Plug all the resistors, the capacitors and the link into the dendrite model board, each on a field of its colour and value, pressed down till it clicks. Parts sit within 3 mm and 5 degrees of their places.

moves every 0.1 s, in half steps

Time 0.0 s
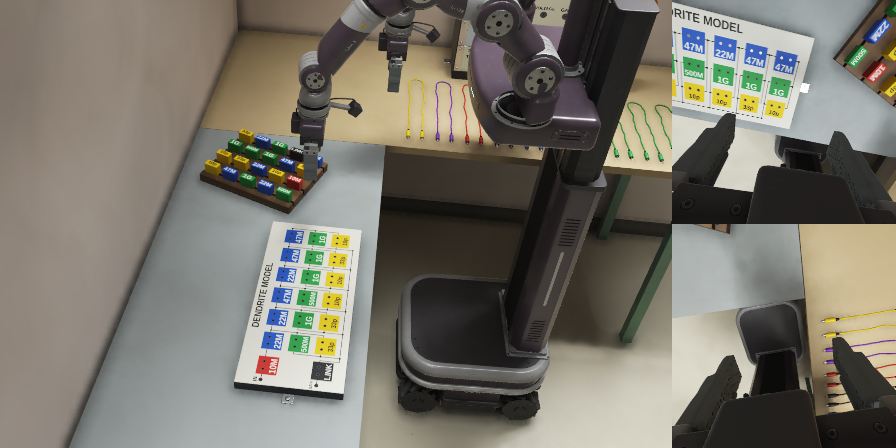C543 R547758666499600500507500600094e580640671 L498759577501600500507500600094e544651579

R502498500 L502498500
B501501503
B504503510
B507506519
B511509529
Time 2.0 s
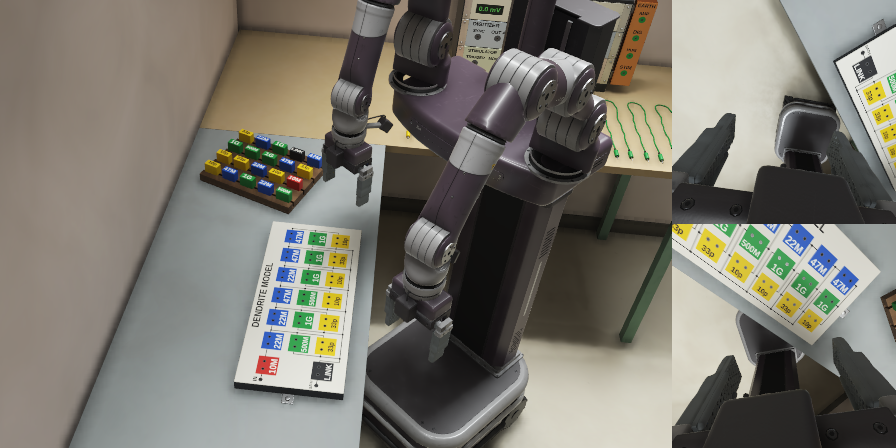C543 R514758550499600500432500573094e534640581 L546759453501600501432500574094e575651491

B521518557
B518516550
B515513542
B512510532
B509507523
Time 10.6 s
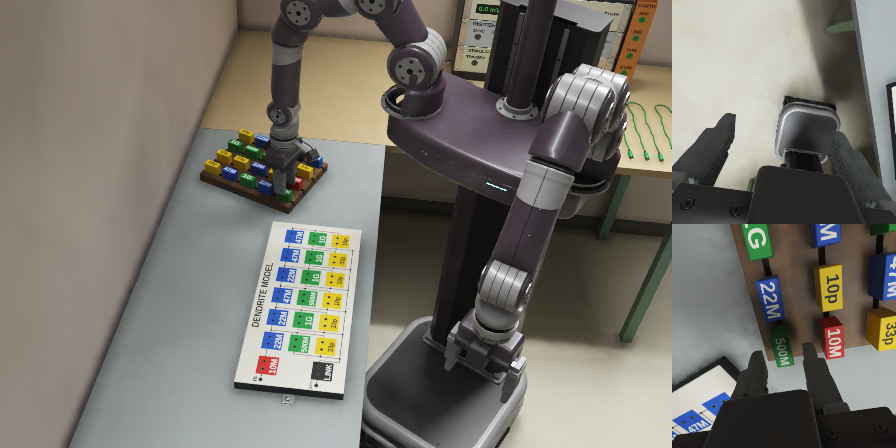C543 R480804611500600500547500588037e492679607 L568759435501600501420500561094e592651474

hold
hold
hold
R502516498
R502534498
R500532500e502534498 Le500498500
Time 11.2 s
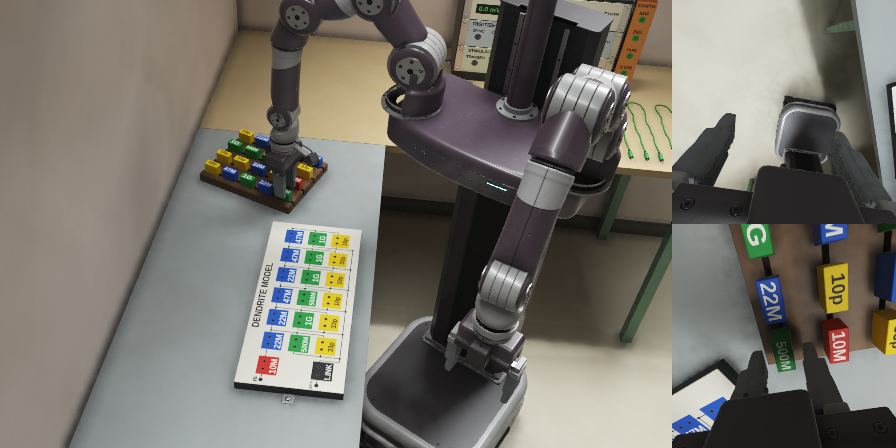C543 R480808611500600500547500588037e491682607 L568759434501600501420500561094e592651474

R500522500e508526495 Le498498500
R504510500
hold
hold
hold
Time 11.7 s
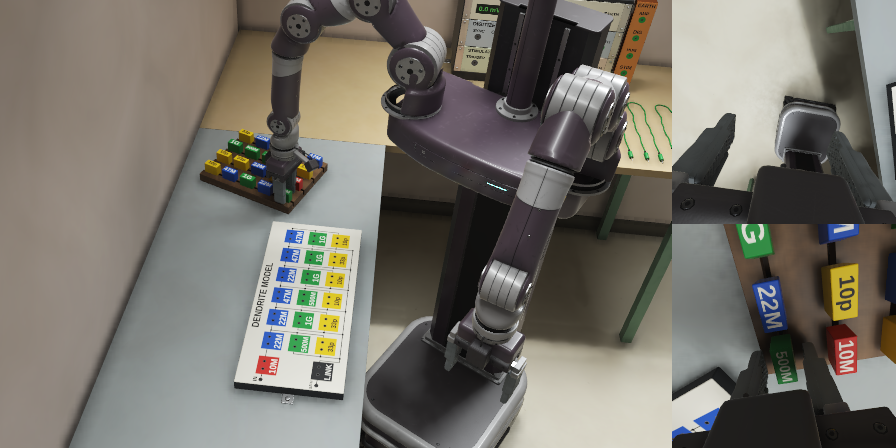C543 R480811611500600500547500588037e492686606 L568759434501600501420500561094e592651474

R500498502500500500463
hold
R502498500
hold
R502494500
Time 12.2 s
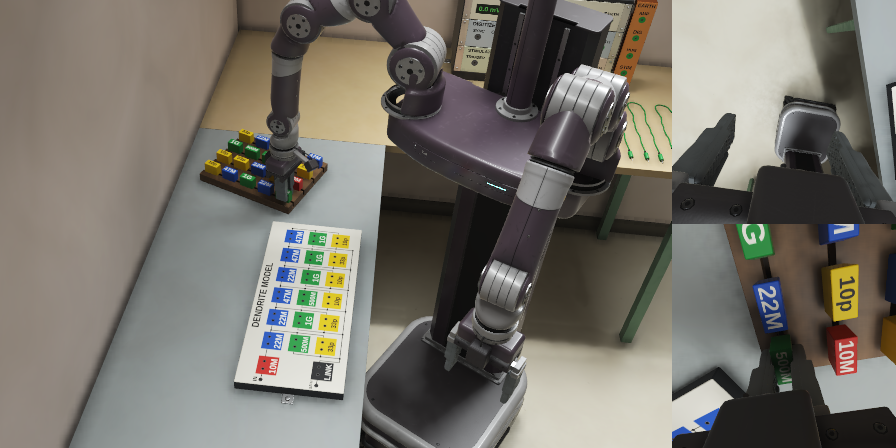C543 R480811611500600500547500588018e492686606 L568759435501600501420500561094e592651474

R502478502
R502458500500498500500
R503440492500486500500
R504432478500472500500
R506442455500464500500
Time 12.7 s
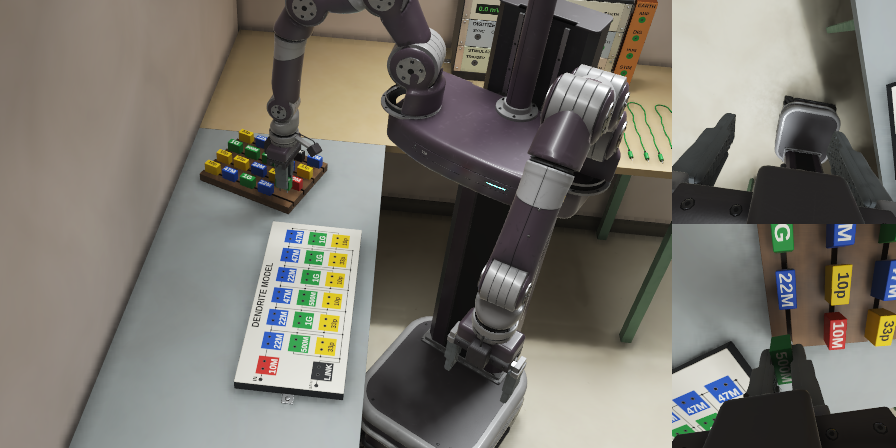C543 R480798608500600500535500594018e494674603 L568759435501600501420500561094e592651474

R508462435500462500500
R511480421498462500500
R510492417498464498500
R510498417500464498500
R510500417500462500500
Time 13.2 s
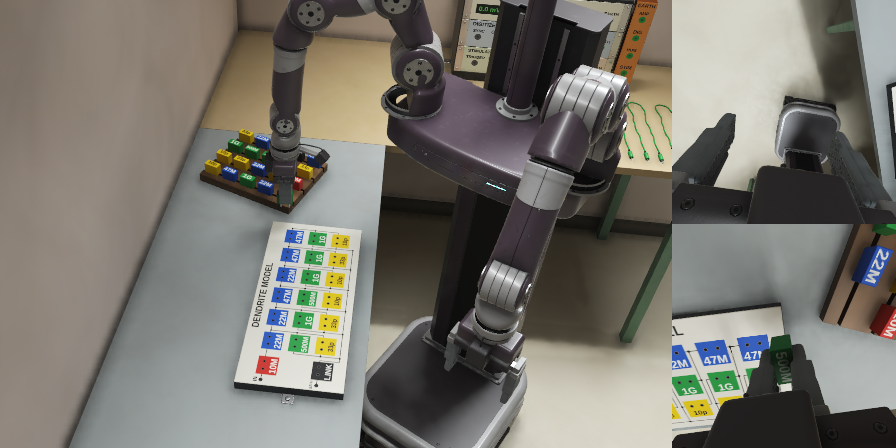C543 R481794586500600501501499600018e495669587 L568759434501600501420500561094e592651474

R512498417498462500500
R512498417498462500500
R512500417498462500500
R510500417498462500500
R510500417498462500500
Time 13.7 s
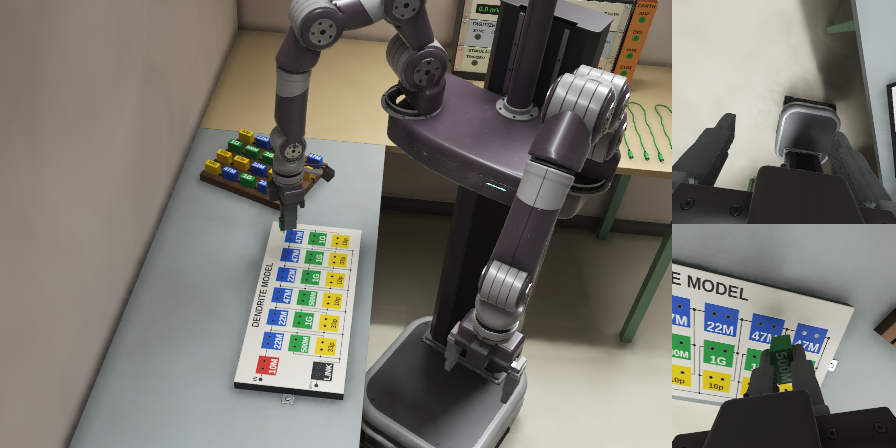C543 R483794566500600500469499595018e497669570 L568759434501600501420500561094e592651474

R508500417498462500500
R510500415500462498500
R510498415500464498500
R510498417498462500500
R510498417498462500500
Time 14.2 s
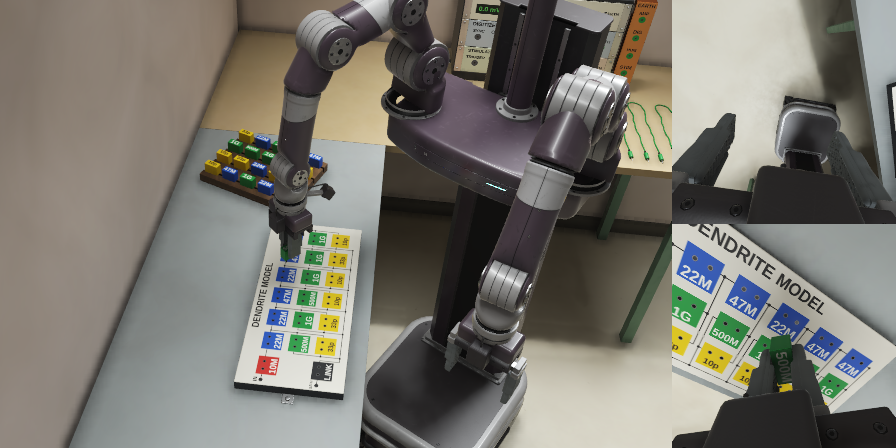C543 R486794541500600501436499577018e502670554 L568759434501600501420500561094e592651474

R510500417498462500500
R510500417498462498500
R508500417498462498500
R508500417498462500500
R511500419498464500500
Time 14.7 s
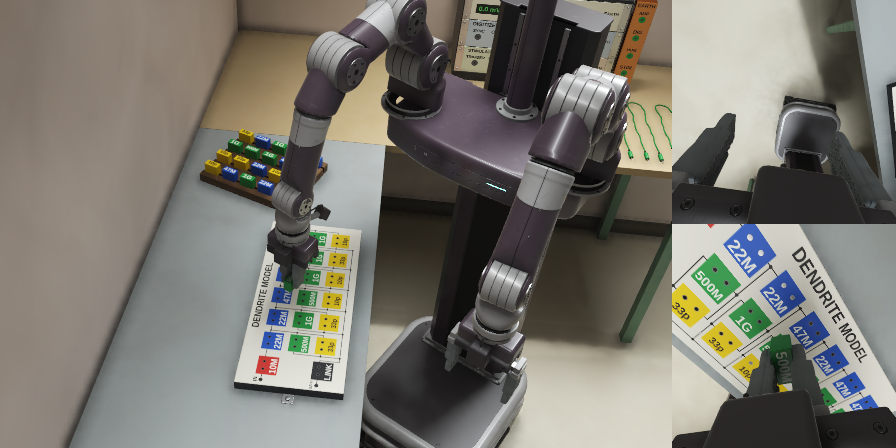C543 R487794519500600500413499550018e507673541 L568759434501600501420500561094e592651474

R510500417498464500500
R510502417498462498500
R509508421498462498500
R508522429498464500500
R507534443498468500500
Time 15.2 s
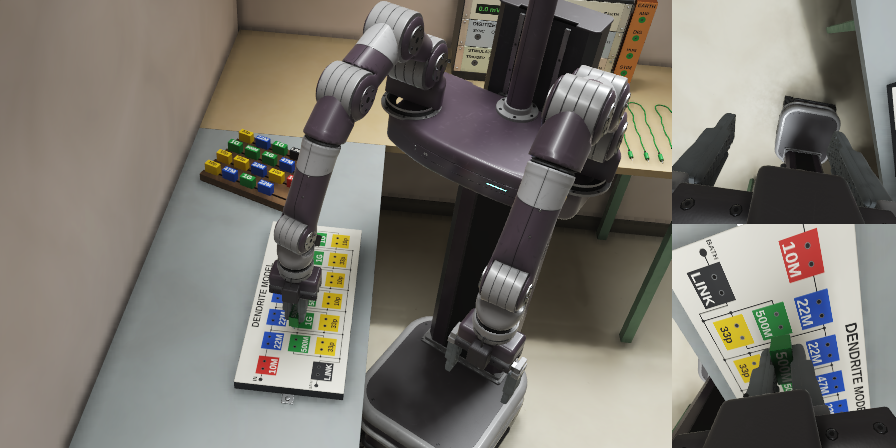C543 R489798498500600500402500518018e511681530 L568759434500600501420500561094e592651475

R505536469498478500500
R501530490
R500518502
R500506504500500500500
R500498502
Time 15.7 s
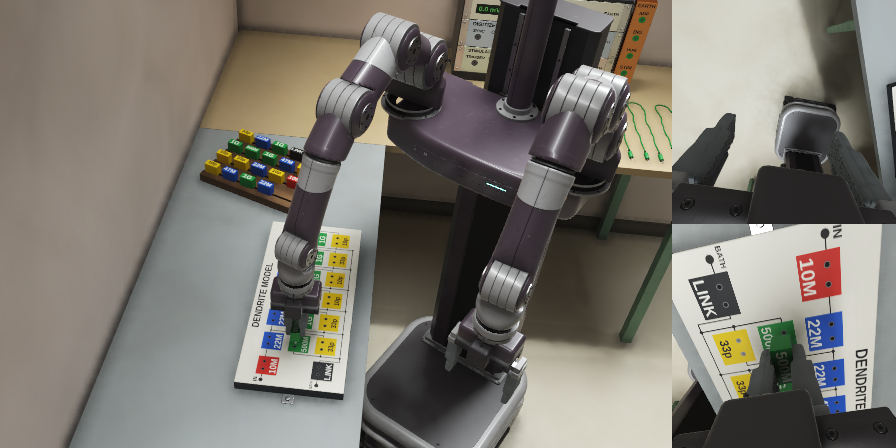C543 R490803495500600500401500512018e511688528 L568759434500600501420500561094e592651475

hold
hold
R500504502
R500508504
R500510504
R500510504
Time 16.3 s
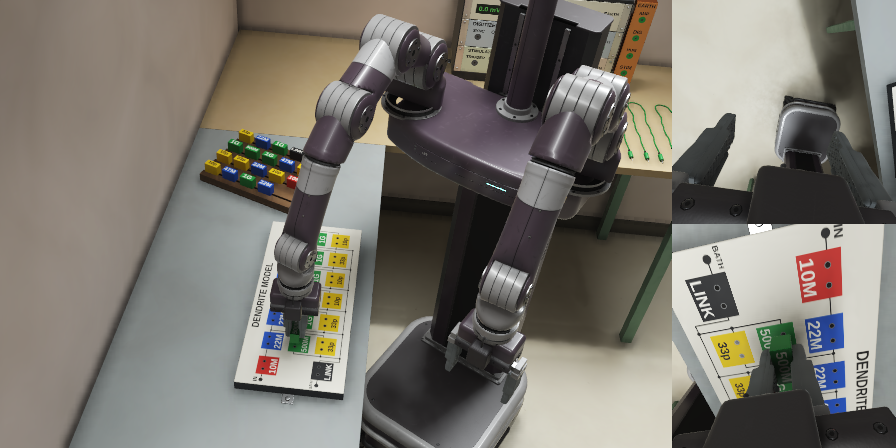C543 R489805495500600500401500512018e511690527 L568759434500600501420500561094e592651475

R498508502
R498508502
R500508502
R502508502
R502508500
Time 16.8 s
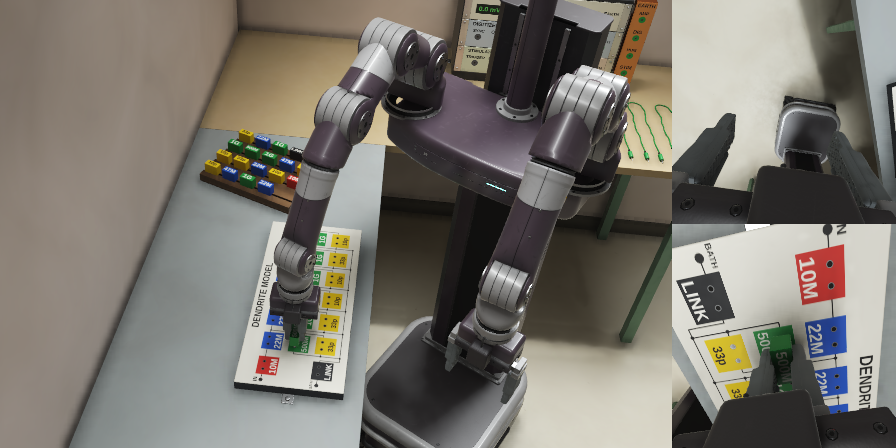C543 R489808495500600500401500512018e511692527 L568759434500600501420500561094e592651475

R500510500
R500512502
R500516502
R500516502
R500514502
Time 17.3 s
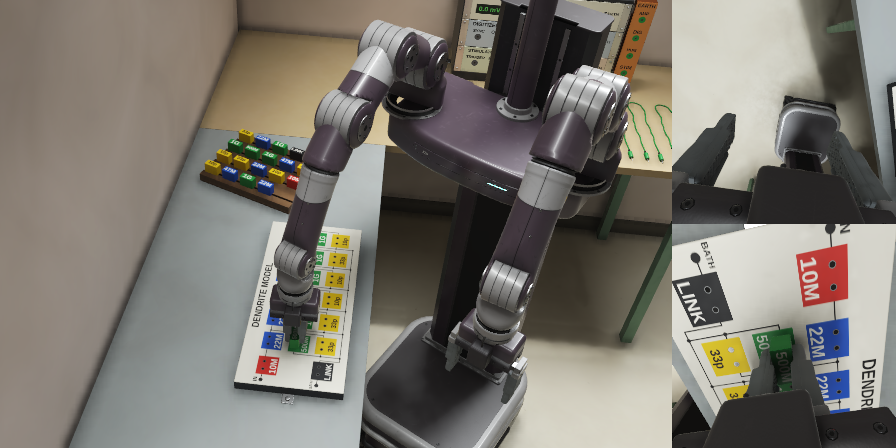C543 R489809495500600500401500511018e511694527 L568759434500600501420500561094e592651474

R500518502
R500522502
R500526502
R500530502
R500532502
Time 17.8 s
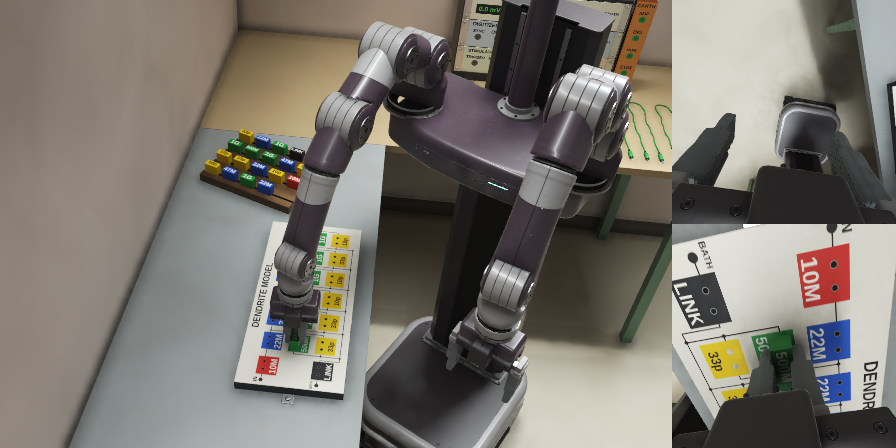C543 R489811495500600500401500511018e510696527 L569759435500600501420500561094e592651474

R498500500500500500500
R500500500
hold
hold
hold
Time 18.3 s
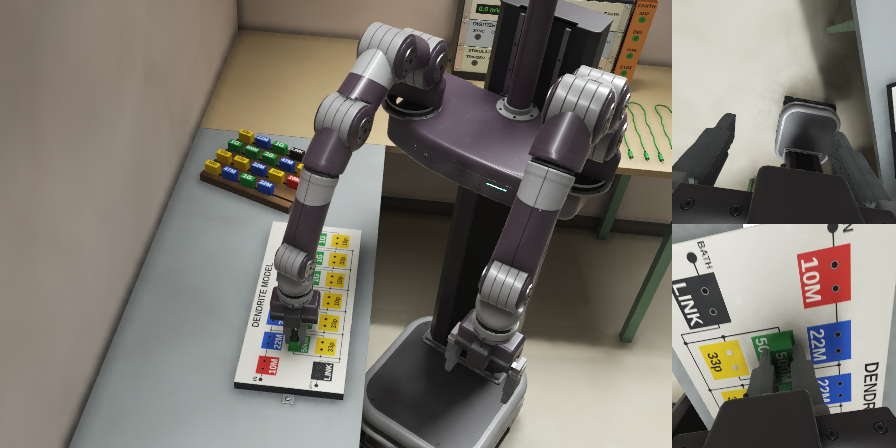C543 R489811495500600500401500511018e511695527 L568759434500600501420500561094e592651474

L500500502
R500498502
hold
hold
hold
hold
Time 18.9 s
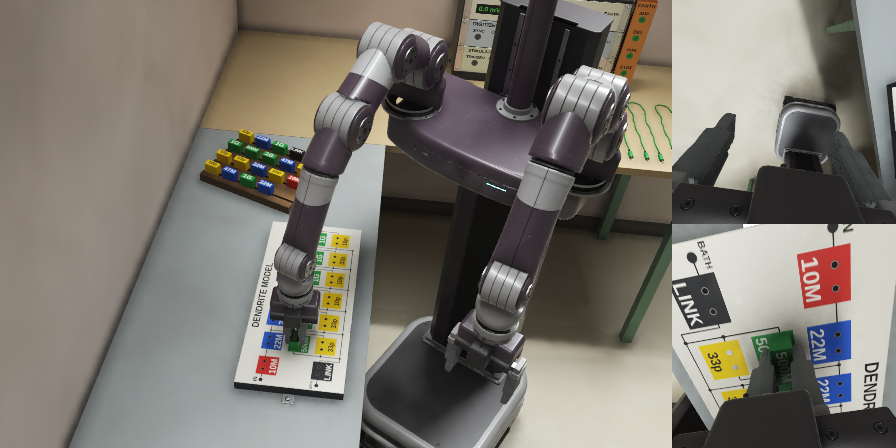C543 R489811495500600500401500511018e511695527 L568759434500600501420500561094e592651474

R500498500500500500520
hold
hold
hold
R502488504500502500500
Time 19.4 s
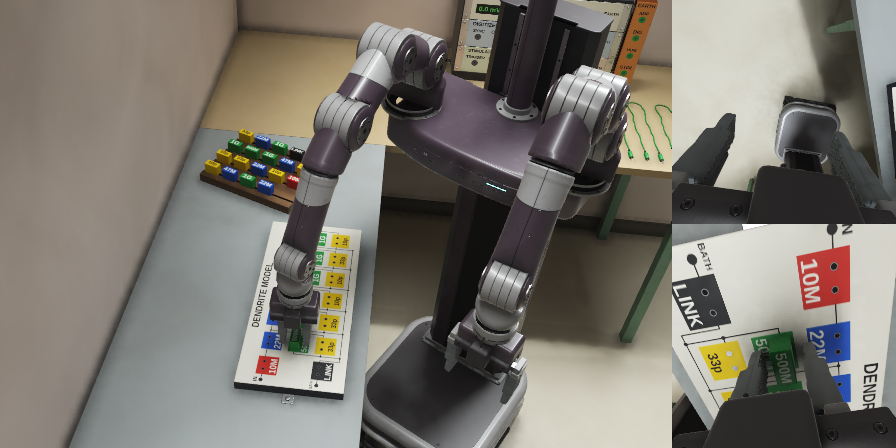C543 R489811495500600500401500511038e511695527 L568759434500600501420500561094e592651474

R502468504498506500500
R502454518498514500500
R498450546500528500500
R498460570502536500500
R498476585502538500500
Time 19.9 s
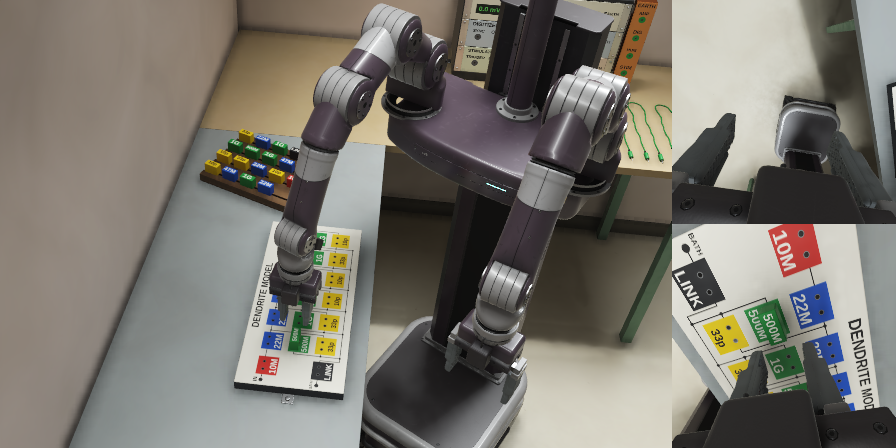C543 R489800504500600499404500529038e510683532 L568759434500600501420500561094e592651474

R496490593502540500500
R497498595500540500500
R498500593500538500500
R498498593502538500500
R498498593502540500500 L502498502
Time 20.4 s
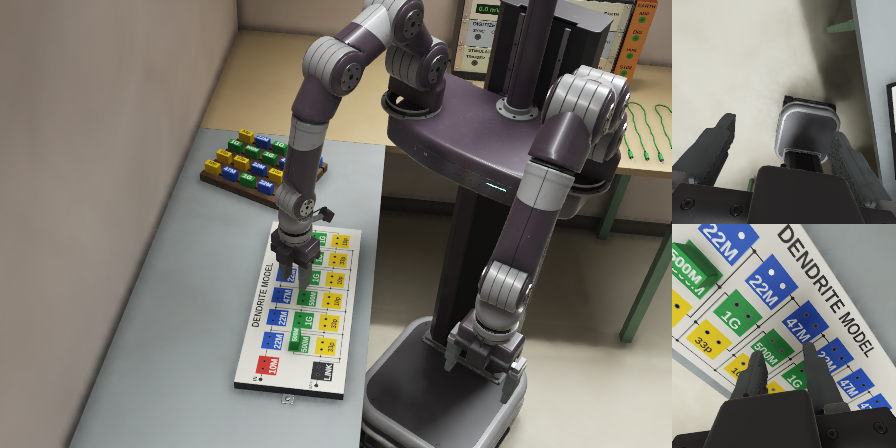C543 R488799528500600499421501561038e505676544 L568759434500600501420500561094e592651474

R497500595502540500500
R497500595502538500500
R496500593502538502500
R498500593500540502500e492498567 Le498502498
R498498593500540500500e503500576
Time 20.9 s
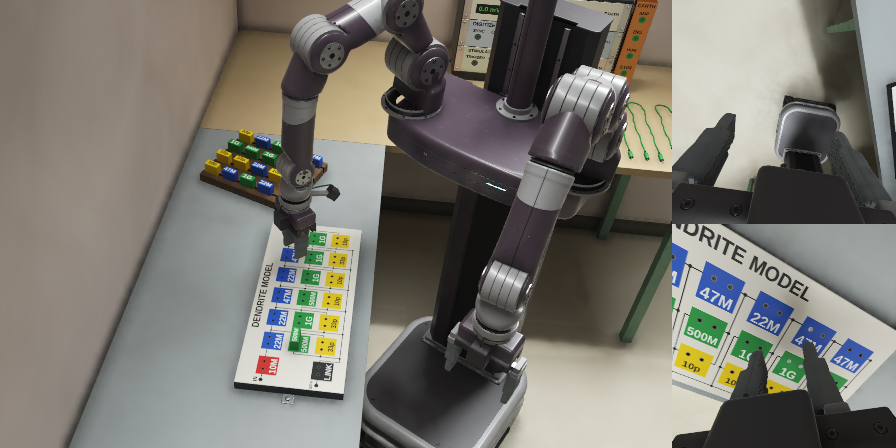C543 R488800553500600500449500586038e499674559 L568759434501600501420500561094e592651474

R498498593500540500500e509502577 Le500502502
R499498595502540500500e505502576 Le500500500
R497498595502538500500e495498573
R496500593500538500500e490498571
R496500593500540500500e495500573
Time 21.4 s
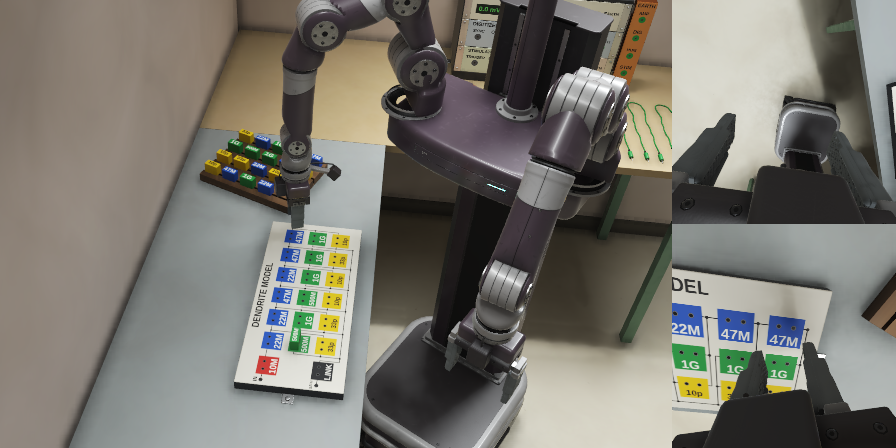C543 R487799578500600500483500598038e499674579 L568759434500600501420500561094e592651474

R497498595500540500500e499500574
R499500595502538500500e499500572
R499500595502538500500e498502570
R499500595502540500500e504504570 Le500500500
R497500595500540500500e512506567 Le500498498
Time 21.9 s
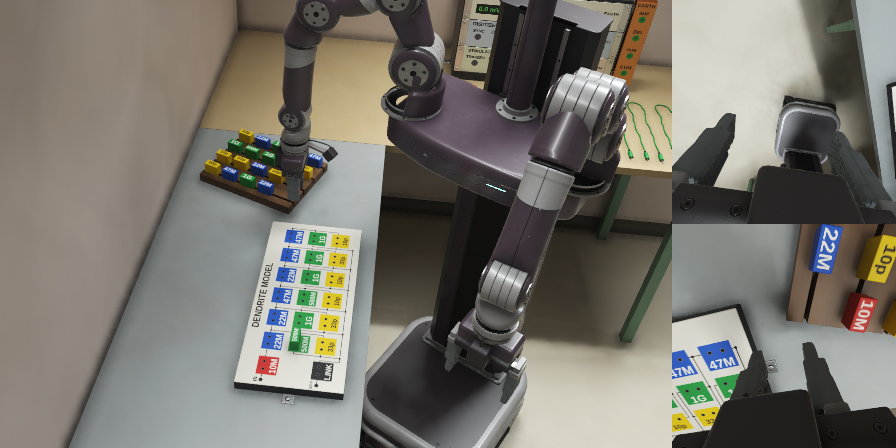C543 R486799603500600500520500598038e500674599 L568759435500600501420500561094e592651474

R496504591500538500500
R498510589502538500500
R500516568502528500500
R498522544502518500500
R500518522
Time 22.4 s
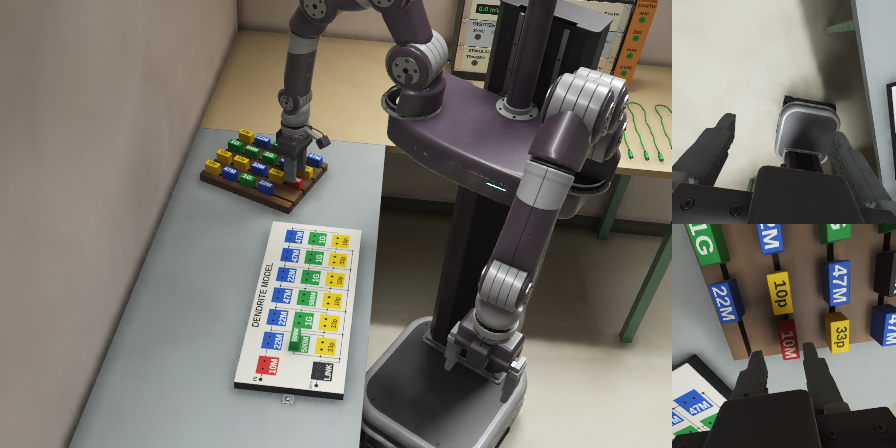C543 R486803622500600499546501589038e501679613 L568759435501600501420500561094e592651474

R501508508
hold
hold
hold
R504516502500502500500
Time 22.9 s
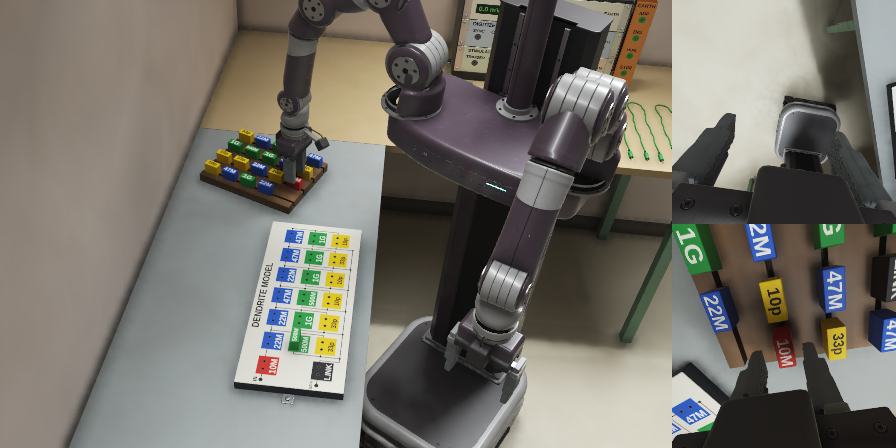C543 R486804623500600500547500588038e501680614 L568759435501600501420500561094e592651474

R506532501
R504530500
R502520500
R502510500
hold
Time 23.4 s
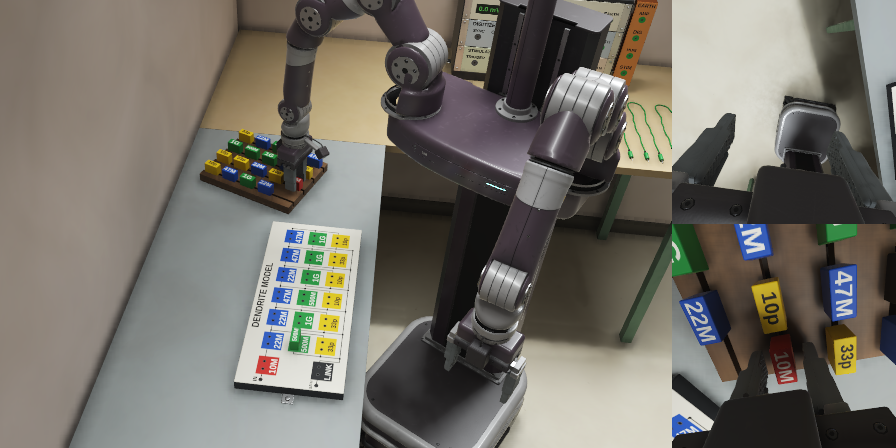C543 R486811623501600500548500588038e500686615 L568759435501600501420500561094e592651474

hold
R502498500500500502462
hold
hold
hold
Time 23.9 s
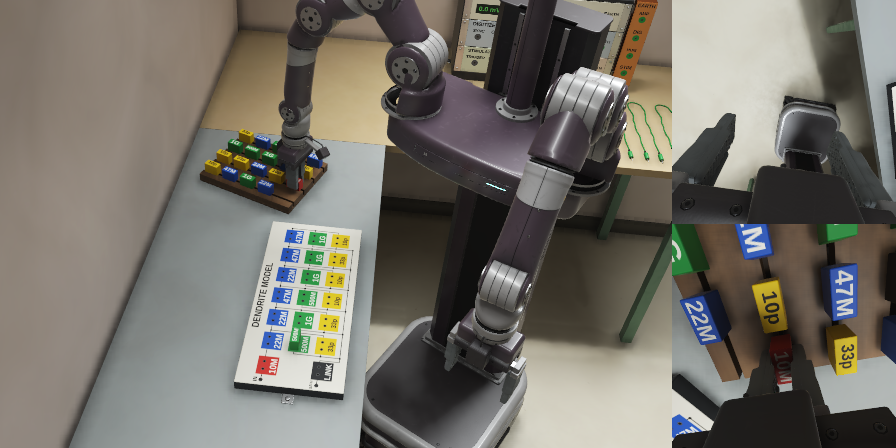C543 R486811623500600500548500588018e500686615 L568759435501600501420500561094e592651474

R502494502
R502478502
R502458498500498500500
R501436484500486500500
R499426464500472500500
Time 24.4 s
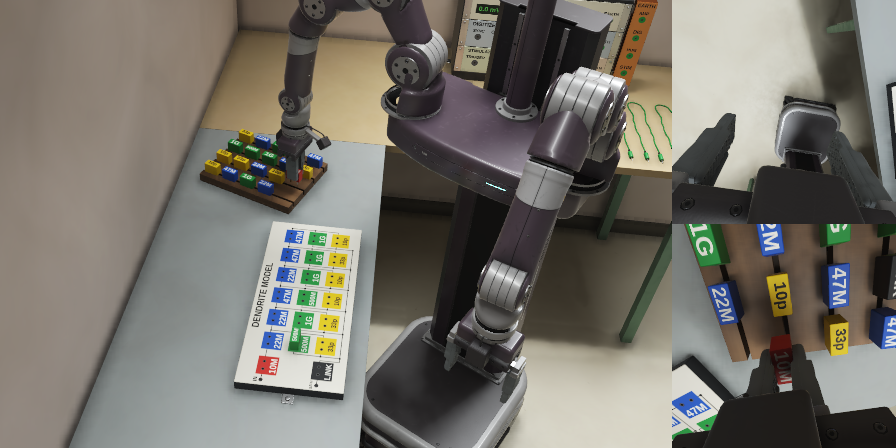C543 R486801621499600500541500591018e501678613 L568759435501600501420500561094e592651474

R498444436500464498500
R496470412500462498500
R493488400498462500500
R493496398498462500500
R493498398498462500500e495500426 Le500498500
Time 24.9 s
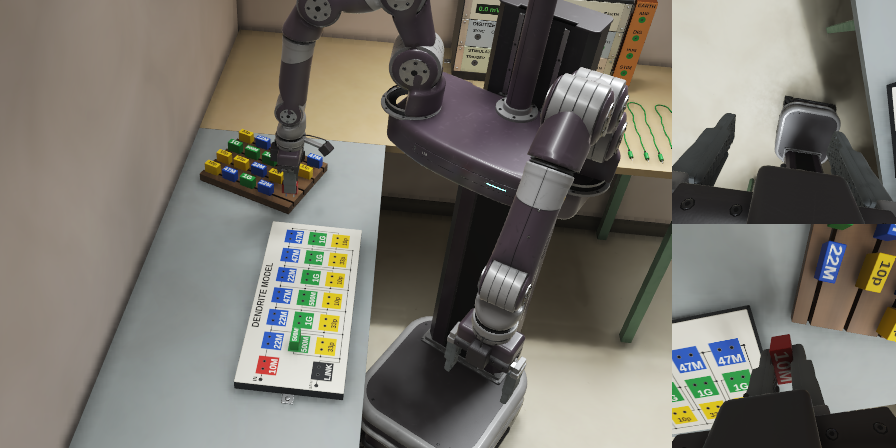C543 R484795596500600501508499600018e500670595 L568759434501600501420500561094e592651474

R495498398498462500500
R496500396498460500500
R494500396498460500500
R495500398496462500500
R494500396496462500500
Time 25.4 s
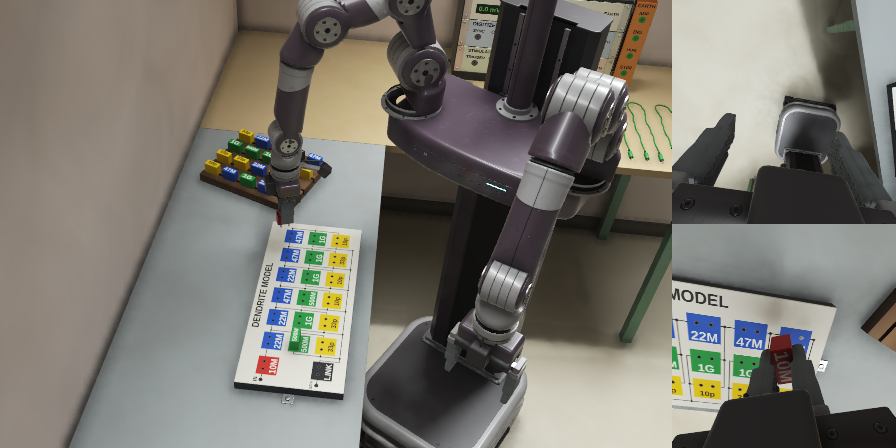C543 R482795569500600501472499596018e500671575 L568759434501600501420500561094e592651474

R492498396498462500500
R493498396498462500500
R495498398498462498500
R492498396498462498500
R493500396498462500500
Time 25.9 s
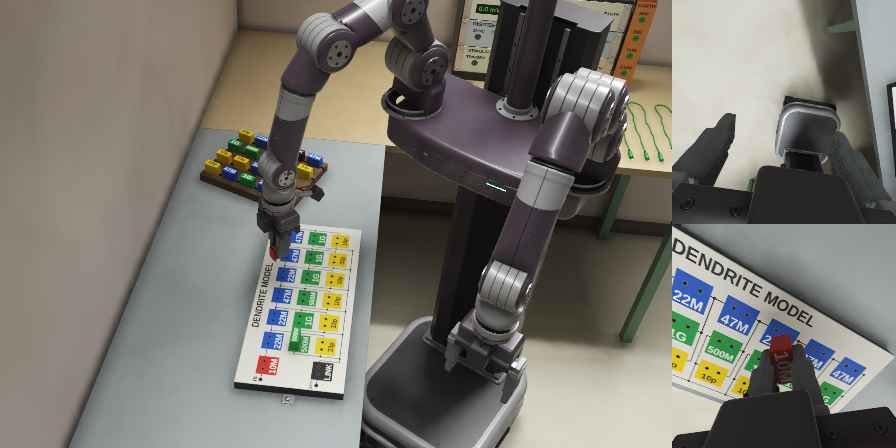C543 R479795541500600501441499581018e502673557 L568759434501600501420500561094e592651474

R493500398498462500500
R495498398498462500500
R492498396496462500500
R493500398496462500500
R495500398498460500500
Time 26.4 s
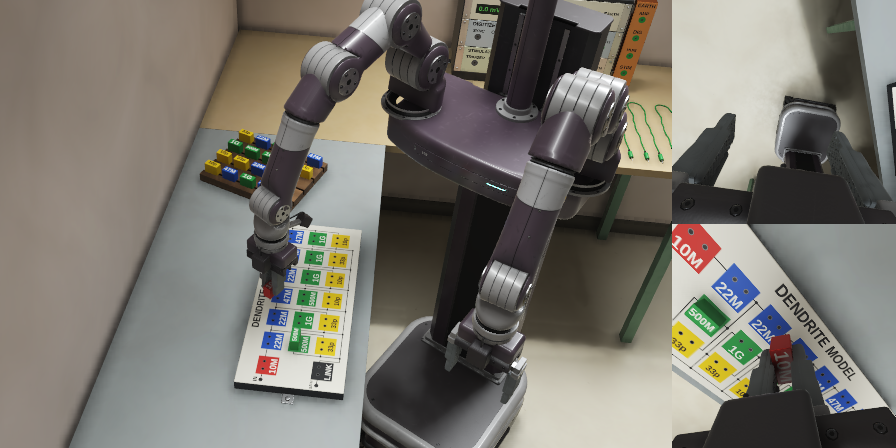C543 R477795514500600500417500555018e504679543 L568759434501600501420500561094e592650474

R495498398498462500500
R493500398498462500500
R493504396498462500500
R493510402498462500500
R494524416498466500500
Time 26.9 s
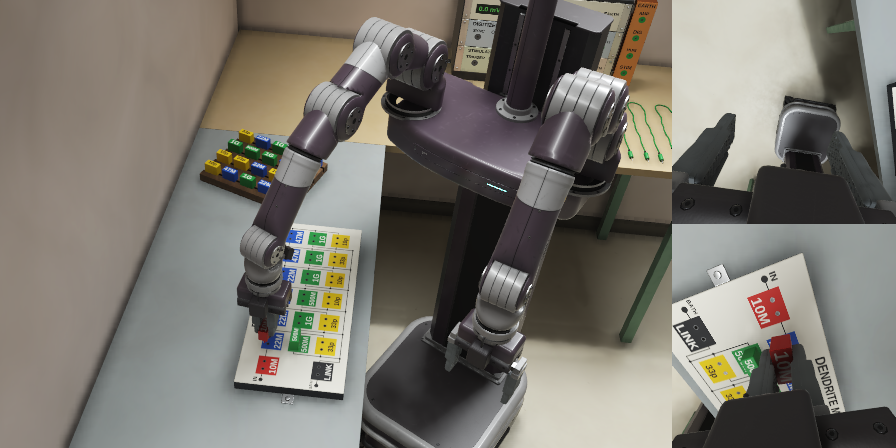C543 R474796487500600501403500523018e506692529 L568759434500600501420500561094e592650474

R496538438498470500500
R499542466498480500500
R501534488
R500518500496498500500
R500506504498498500500
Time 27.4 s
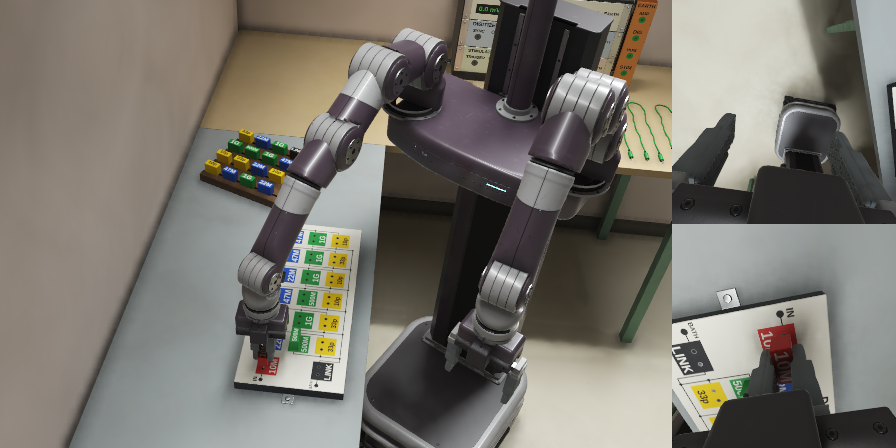C543 R474805480500600500401500512018e506705526 L568759434500600501420500561094e592650474

hold
R502498502
hold
R500500502
R499504506500502500500
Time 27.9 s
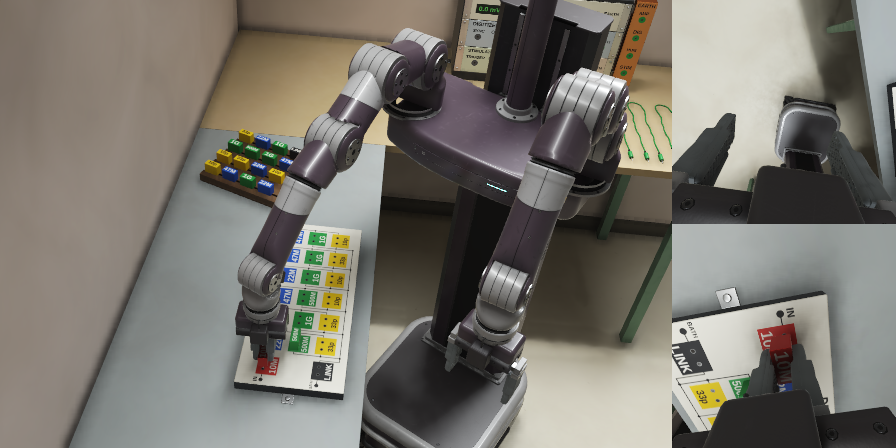C543 R474805481500600500401500511018e506706526 L568759434500600501420500561094e592650474

R499506506
R500508502
R500508502
R500508502
R502510502
